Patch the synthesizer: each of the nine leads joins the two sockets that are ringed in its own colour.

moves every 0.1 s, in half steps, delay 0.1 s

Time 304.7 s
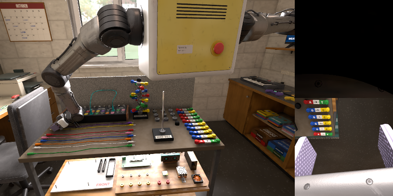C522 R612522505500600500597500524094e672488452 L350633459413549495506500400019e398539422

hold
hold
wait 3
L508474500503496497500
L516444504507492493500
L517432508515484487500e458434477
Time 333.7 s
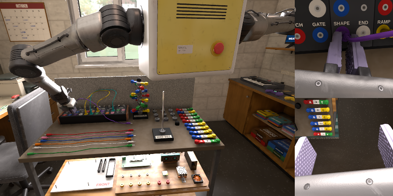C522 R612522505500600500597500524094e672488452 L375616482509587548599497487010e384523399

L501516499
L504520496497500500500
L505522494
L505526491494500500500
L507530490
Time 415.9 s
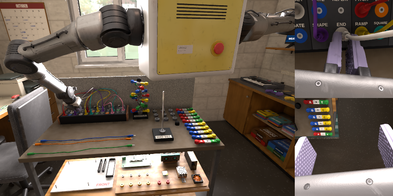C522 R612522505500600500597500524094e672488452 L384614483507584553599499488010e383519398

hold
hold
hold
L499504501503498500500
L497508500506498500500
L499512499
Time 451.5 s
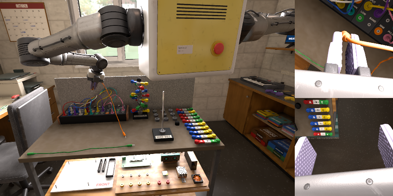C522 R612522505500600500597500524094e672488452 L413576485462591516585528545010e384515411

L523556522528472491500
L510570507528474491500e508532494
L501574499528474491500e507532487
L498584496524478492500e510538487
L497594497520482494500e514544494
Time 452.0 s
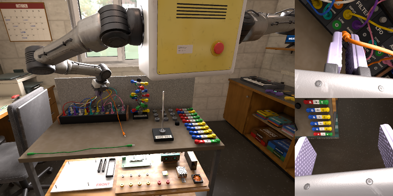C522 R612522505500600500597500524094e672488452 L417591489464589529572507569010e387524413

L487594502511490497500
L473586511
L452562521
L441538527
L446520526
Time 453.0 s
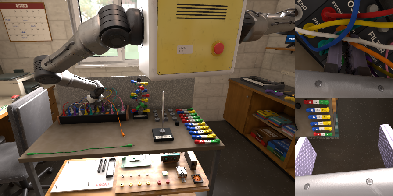C522 R612522505500600500597500524094e672488452 L403614495464587533568501573010e392534415

hold
hold
L497504500
L497510500
L497512500
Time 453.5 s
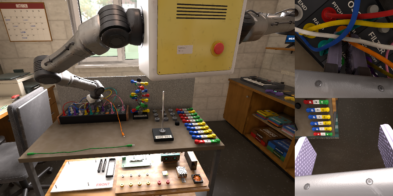C522 R612522505500600500597500524094e672488452 L403615495464587533568501573010e392534415

L499512499
L500512500
L501514499
L500518497499500499500
L500520494
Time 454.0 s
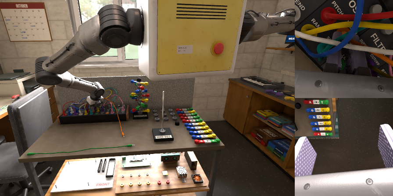C522 R612522505500600500597500524094e672488452 L403618495464587533568501573010e393535415

L501522493496500499500
L503528491494500497500e506504508
L503530489
L503528489
hold
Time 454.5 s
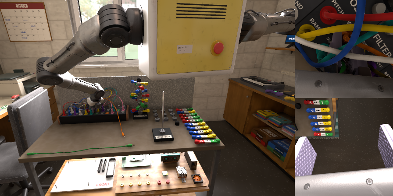C522 R611522505500600500597500524094e672488452 L403620495464587533568501573010e393536416

hold
hold
hold
L501514493497500497500
L500506497499498499500
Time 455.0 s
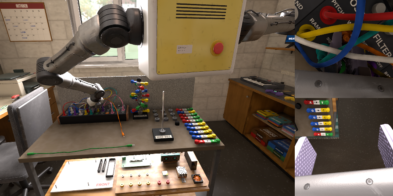C522 R611522505500600500597500524094e672488452 L403620495464587533568501573010e393536416

L501500499
L500498500499500499510
L500496500500500500506
hold
hold
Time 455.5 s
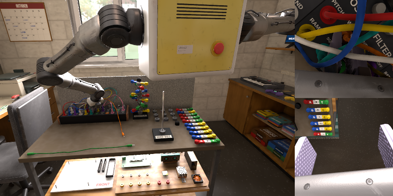C522 R612522505500600500597500524094e672488452 L403620495464587533568501573014e393536416

hold
hold
hold
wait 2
L503470497
L507436493499500499500
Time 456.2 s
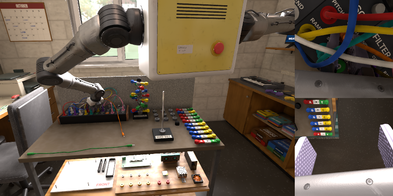C522 R612522505500600500597500524094e672488452 L403619495464587533568501574016e393536416

L508410491491502492500
L511404488483502484508e473442491
L515406487475502477500
L522416480471504473500
L534434466469504471500
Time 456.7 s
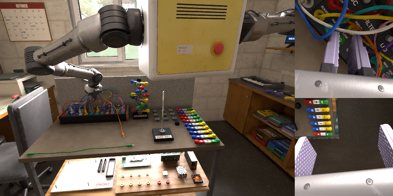C522 R612522505500600500597500524094e672488452 L406596492475594521569502572016e387524412

L547454456469504471500
L554476449469504471500
L558496445469504471500
L558510445468502473500
L558516445468502473500
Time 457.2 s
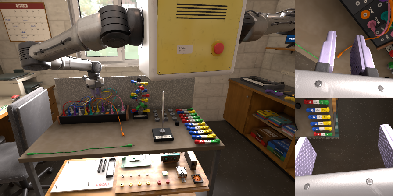C522 R612522505500600500597500524094e672488452 L418588479500600496572503569024e385519410

L556516446469504471500
L556514446471504470500
L556514446469502471500e506512505
L555516448471502473500
L554516449471504473500
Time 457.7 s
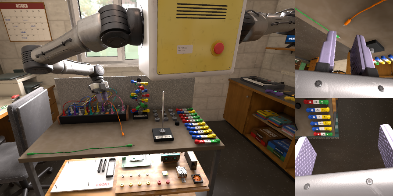C522 R612522505500600500597500524094e672488452 L433592465523592468575504566024e386523411

L554516449471504473500
L554518449469504471500
L552520450471502473500
L552524450471502473500
L551528452471504473500
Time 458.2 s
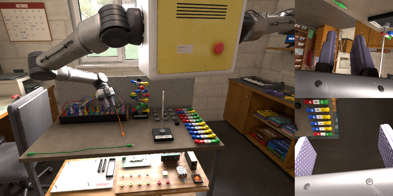C522 R612522505500600500597500524094e672488452 L446597452542572446577502563024e389529412

L547538453471504473500
L544544459474502475500
L534548466483502484500
L525548477
L512532487499500499500
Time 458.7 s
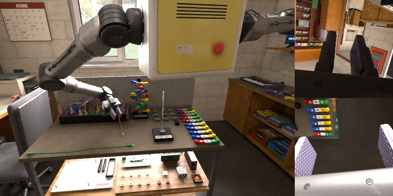C522 R612522505500600500597500524094e672488452 L457607441553550431579500561024e395541414

hold
hold
hold
L490474513500500500516e490482507
L481448523
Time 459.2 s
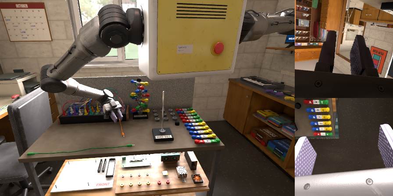C522 R612522505500600500597500524094e672488452 L458610440553549431579500561024e397543414

L473432532
L475434529
L482444525
L488458519500500500500
L493478510
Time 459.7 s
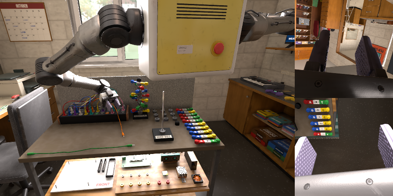C522 R612522505500600500597500524094e672488452 L453594447553550431579500561040e393536415

L497492503
hold
hold
L508526494500506500485
L521556487500512500500
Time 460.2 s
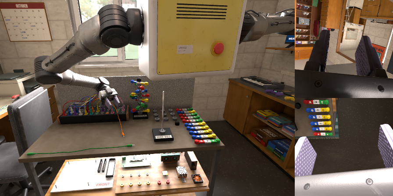C522 R612522505500600500597500524094e672488452 L452593448553550431579500561040e392534415

L532580481500520500500
L535590478500526500500
L532588478500528500500e548548537
L529582481500526500500e546542533
L525568485501516501500e539536523
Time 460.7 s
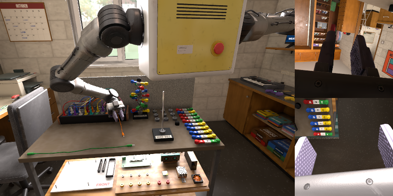C522 R612522505500600500597500524094e672488452 L460613443538549422590500544025e402545422

L519552488
L510528493
hold
hold
hold
L499526501500494500500
